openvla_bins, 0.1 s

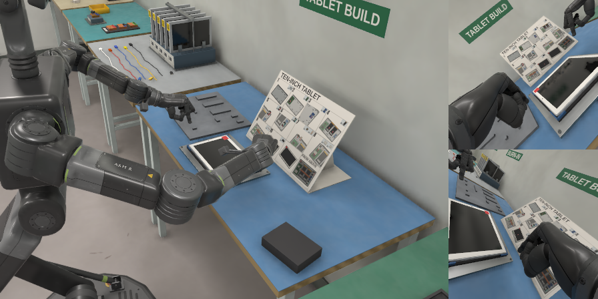R 115 23 1378, 9 49 87, 19 -86 47, 0, tips 21 44 80, 17 48 124, 6 43 75, -10 40 66, -22 39 60. L -131 -108 1575, 46 71 54, -88 46 15, 0, tips 21 -44 80, 17 -46 124, 6 -44 74, -10 -40 66, -22 -39 60. Base. Camera 878, 1 -84 -55

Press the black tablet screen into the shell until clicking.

128 128 128 128 128 128 0 128 128 128 128 128 128 128 128 128 128 128 128 128 128 128 128 128 128 128 128 128 0 128 128 133 127 122 130 128 127 131 128 128 128 128 128 128 128 128 128
